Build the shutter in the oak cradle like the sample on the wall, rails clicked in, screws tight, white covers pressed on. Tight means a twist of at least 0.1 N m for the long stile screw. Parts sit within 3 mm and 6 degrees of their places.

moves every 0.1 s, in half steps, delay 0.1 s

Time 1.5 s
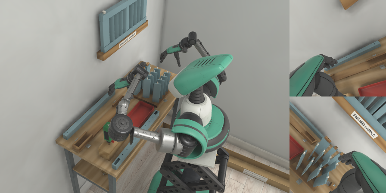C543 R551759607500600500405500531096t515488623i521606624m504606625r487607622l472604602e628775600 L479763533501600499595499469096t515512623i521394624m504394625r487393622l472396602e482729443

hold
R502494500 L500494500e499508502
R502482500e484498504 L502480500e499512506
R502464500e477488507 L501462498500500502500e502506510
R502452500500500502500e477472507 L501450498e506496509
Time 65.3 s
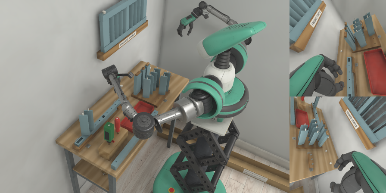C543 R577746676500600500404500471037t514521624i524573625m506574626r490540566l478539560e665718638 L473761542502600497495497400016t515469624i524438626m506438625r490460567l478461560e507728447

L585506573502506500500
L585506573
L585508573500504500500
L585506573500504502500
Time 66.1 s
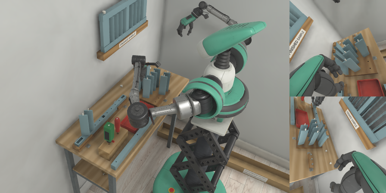C543 R577746676500600500404500471037t514521624i524573625m506574626r490540566l478539560e665718638 L509763572501600498489498401016t515469624i524438626m506438625r490460567l478461560e501732467

L582518571502504500500
L583520573502504500500
L582522571
L581526567500504500500
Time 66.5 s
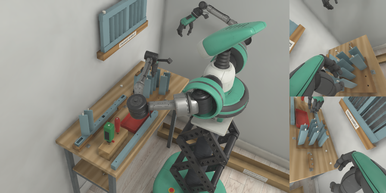C543 R577746676500600500404500471037t514521624i524573625m506574626r490540566l478539560e665718638 L526767587501600499486499401016t515469624i524438626m506438625r490460567l478461560e501734484

L574526561500504502500
L554524545502504501500
L531520526
L511514510
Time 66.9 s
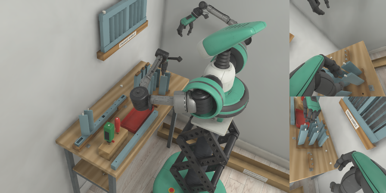C543 R578746676500600500404500471037t514521624i524573625m506574626r490540566l478539560e665718638 L541772600500600499483499401016t515469624i524438626m506438625r490460567l478461560e504737499

L502510501
hold
L500502498
hold
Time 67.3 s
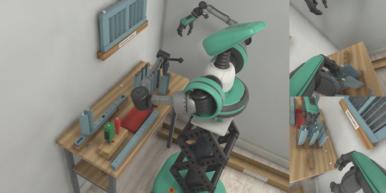C543 R577746676500600500404500471037t514521624i524573625m506574626r490540566l478539560e665718638 L543774601500600499483499402016t515469624i524438626m506438625r490460567l478461560e505738501

hold
hold
L502512500e500498498
L502524500500498500500
L502530500
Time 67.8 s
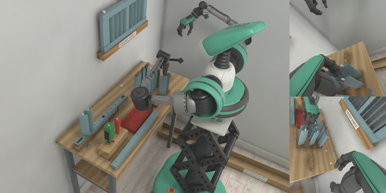C543 R577746676500600500404500471037t514521624i524573625m506574626r490540566l478539560e665718638 L543775601500600499483499402016t515469624i524438626m506438625r490460567l478461560e505738500

L502532500
L500528500
L500524500
hold
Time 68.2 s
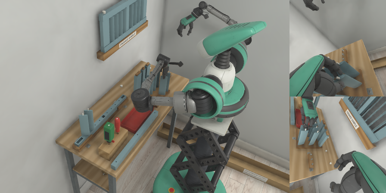C543 R577746676500600500404500471037t514521624i524573625m506574626r490540566l478539560e665717638 L543782601500600499484499401016t515469624i524438626m506438625r490460567l478461560e505741500

hold
L500500500
hold
Lt500499501i499502500m499502500
Lt500495500i499504499m499504499
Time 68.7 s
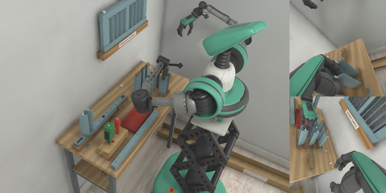C543 R577746676500600500404500471037t514521624i524573625m506574626r490540566l478539560e665717638 L543784601500600499484499401016t515469624i524438626m506438625r490460567l478461560e506742499

Lt500494499i499504499
Lt501493498i499504499m499504498
Lt501493498i499504498m499504498
Li499504499
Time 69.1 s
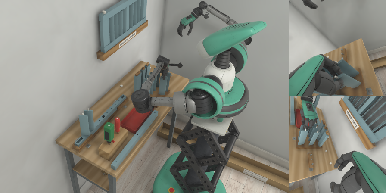C543 R577746676500600500404500471037t514521624i524573625m506574626r490540566l478539560e665717638 L543784601500600499484499401006t515463624i522442625m505442623r490460567l478461560e506742499

Lt500494499i499504499m500504499
Lt500493498m500504498
hold
Lm500503498
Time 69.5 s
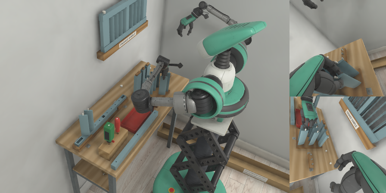C543 R577746676500600500404500471037t514521624i524573625m506574626r490540566l478539560e665717638 L543784601500600499484499401005t515463624i521443625m504443623r490460567l478461560e506742499

hold
hold
L500478498
L499458496
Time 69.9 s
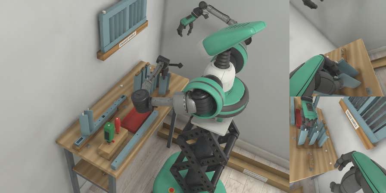C543 R577746676500600500404500471037t514521624i524573625m506574626r490540566l478539560e665717638 L543783601500600499484499401005t515463624i521442625m504443623r490460567l478461560e506742499

L491454488500498500500
L478464474
L456468453498496499500
L437466435
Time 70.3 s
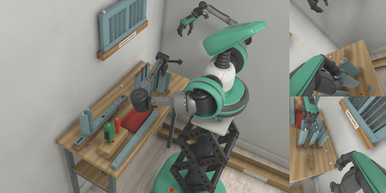C543 R578746676500600500404500471037t514521624i524573625m506574626r490540566l478539560e665717638 L540775597500600499485499401005t515463624i521442625m504443623r490460567l478461560e504738497

L428468422500496500500e483478411
L426470421500496500500
L423474424498496500500
L421478424498496499500
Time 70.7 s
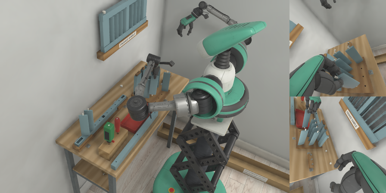C543 R577746676500600500404500471037t514521624i524573625m506574626r490540566l478539560e665717638 L525768582501600500488500401005t515463624i521442625m504443623r490460567l478461560e501735480

L419480427498496499500
L416482429498496499500
L414486432
L410490433498496500500
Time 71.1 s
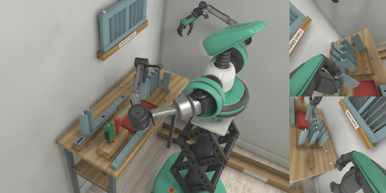C543 R577746676500600500404500471037t514521624i524573625m506574626r490540566l478539560e665717638 L508765567502600498491499400005t515463624i521442625m504443623r490460567l478461560e502732463

L411490435500496500500e514484447
L409490435500494498500e514484456
L409490435e514488462
L411492437498496500500
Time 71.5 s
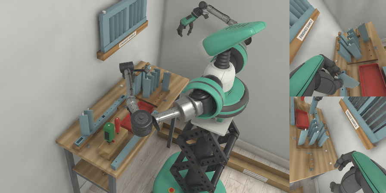C543 R577746676500600500404500471037t514521624i524573625m506574626r490540566l478539560e665718638 L489763553503600499494499400005t515463624i521442625m504443623r490460567l478461560e505730452

L411496437498496500500
L409498437498494500500
L409504435
L409510435498496499500
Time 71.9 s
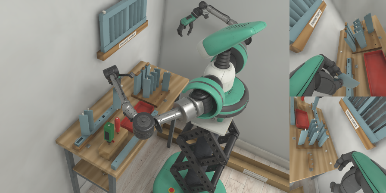C543 R577746676500600500404500471037t514521624i524573625m506574626r490540566l478539560e665718638 L470762540503600498497498400005t515463624i521442625m504443623r490460567l478461560e507728447

L411516437500496498500
L412520439500496500500
L414524442498496500500e493498516
L424528446498496500500
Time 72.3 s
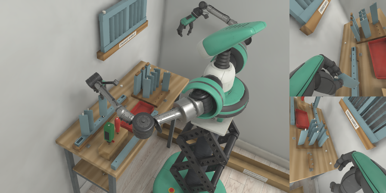C543 R577746676500600500404500471037t514521624i524573625m506574626r490540566l478539560e665718638 L451766527504600498500498400005t515463624i521442625m504443623r490460567l478461560e507729448

L446522461
L470518478498498500500
L488512493
L496508499
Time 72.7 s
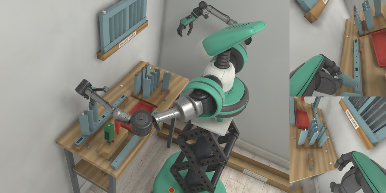C543 R577746676500600500404500471037t514521624i524573625m506574626r490540566l478539560e665717638 L441770520504600497501497400005t515463624i521442625m504443623r490460567l478461560e505729452

L500506500
hold
hold
hold
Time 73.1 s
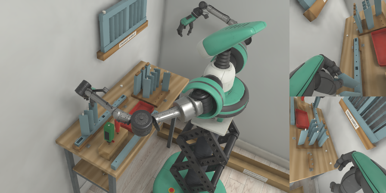C543 R577746676500600500404500471037t514521624i524573625m506574626r490540566l478539560e665717638 L441771520504600497502496400005t515463624i521442625m504443623r490460567l478461560e505730452

L503500503
L506502507
L505504505
L502504501
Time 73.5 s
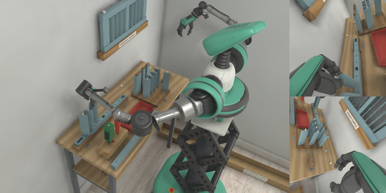C543 R577746676500600500404500471037t514521624i524573625m506574626r490540566l478539560e665717638 L441772521504600497501496400005t515463624i521442625m504443623r490460567l478461560e505730452

L498504500
L498506500
L500512500502498500500
L500518498
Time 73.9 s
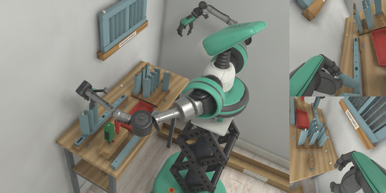C543 R577746676500600500404500471037t514521624i524573625m506574626r490540566l478539560e665717638 L441773521504600497502497400005t515463624i521442625m504443623r490460567l478461560e505730452

L499518496
L499514496502498500500
hold
L500502500
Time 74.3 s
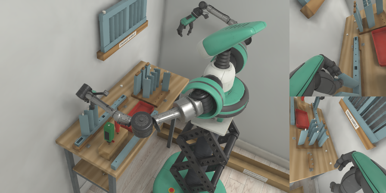C543 R577746676500600500404500471037t514521624i524573625m506574626r490540566l478539560e665717638 L441777520504600498503498400005t515463624i521442625m504443623r490460567l478461560e506732452

hold
hold
L500498500t500497499i500502499m500501499
Lt500501500i500501500m500501500
Li500499500m500499500
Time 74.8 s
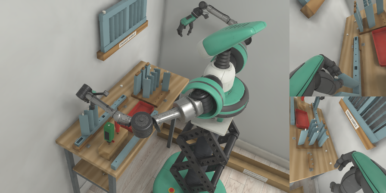C543 R577746676500600500404500471037t514521624i524573625m506574626r490540566l478539560e665717638 L441777520504600498503498400006t515463624i521442625m504443623r490460567l478461560e506732451

L500498500t500501500i500498500m500498500
Lt500501500i500497500m500497500
hold
Lt500503500i501499500m501498501
L500496500t500503500i501499500
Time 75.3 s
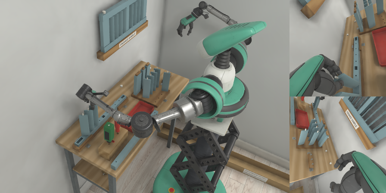C543 R577746676500600500404500471037t514521624i524573625m506574626r490540566l478539560e665717638 L441776520504600498503498400011t515465624i521439625m504440623r490460567l478461560e506732451

L500478500t500503500i502498500m502498501
L502458500m501498501
L507452503500502500500m501498501
L512458509m501499501
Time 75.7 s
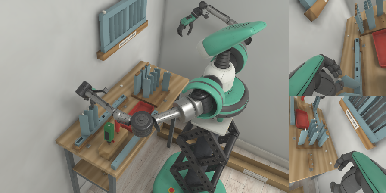C543 R577746676500600500404500471037t514521624i524573625m506574626r490540566l478539560e665717638 L441771521504600498503498400016t515469624i524438625m506438624r490460567l478461560e505731451

L533466527500502500500
L556472546500504500500e507490484
L574478563500504500500
L582482569500504500500
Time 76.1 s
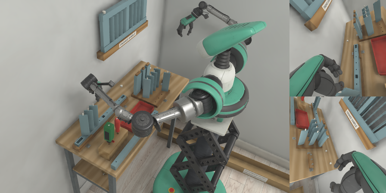C543 R577746676500600500404500471037t514521624i524573625m506574626r490540566l478539560e665717638 L449764527504600498501498400016t515469624i524437625m507437625r490460567l478461560e506729450

L584486571500504500500
L585488573500504500500
L585490573502504500500
L587494572502504500500e492500518
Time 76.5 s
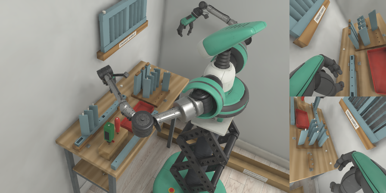C543 R577746676500600500404500471037t514521624i524573625m506574626r490540566l478539560e665717638 L467761542503600498498498400016t515469624i524437625m507437625r490460567l478461560e506729450

L587498572502504500500e489500525
L585500573500506502500e487504534
L585504573e487504540
L585506573500504500500e486504544
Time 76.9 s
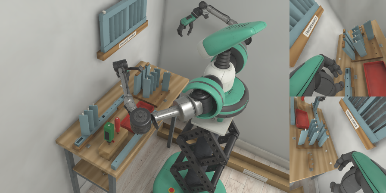C543 R577746676500600500404500471037t514521624i524573625m506574626r490540566l478539560e665717638 L485761557502600498495498400016t515469624i524437625m507437625r490460567l478461560e504729455

L585506573502506500500
L585506573
L585504573502504501500
L585506573500506502500
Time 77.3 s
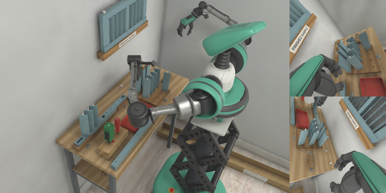C543 R577746676500600500404500471037t514521624i524573625m506574626r490540566l478539560e665718638 L503762572502600498492499400016t515469624i524437625m507437625r490460567l478461560e501730465

L585508573
L585508573502504500500e499502574
L584512571502504500500e504500577
L584516571502504501500e509502580
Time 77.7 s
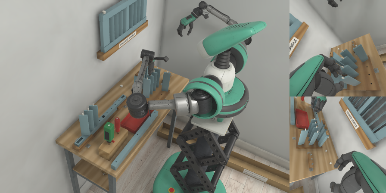C543 R577746676500600500404500471037t514521624i524573625m506574626r490540566l478539560e665718638 L521764587501600499488499401016t515469624i524437625m507437625r490460567l478461560e500732481

L584522571500504502500
L582522571500504500500
L580524568502504500500
L574526561502504500500
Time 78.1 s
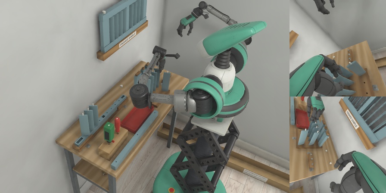C543 R577746676500600500404500471037t514521624i524573625m506574626r490540566l478539560e665717638 L538769602501600498485498401016t515469624i524437625m507437625r490460567l478461560e503733499

L553524543502504501500
L531518526
L512514509
L502510501
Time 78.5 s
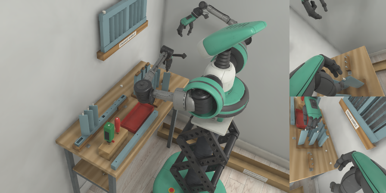C543 R578746676500600500404500471037t514521624i524573625m506574626r490540566l478539560e665717638 L548773610500600499483499401016t515469624i524437625m507437625r490460567l478461560e508735510

hold
hold
hold
L502512500
L502526500500498500500
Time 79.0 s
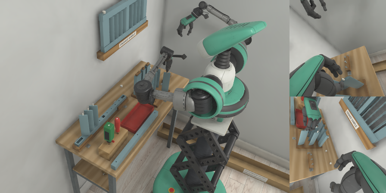C543 R577746676500600500404500471037t514521624i524573625m506574626r490540566l478539560e665717638 L548774610500600500483500401016t515469624i524437625m507437625r490460567l478461560e508736510

L502532500
L500530500
L500528500e500506498
L500524498
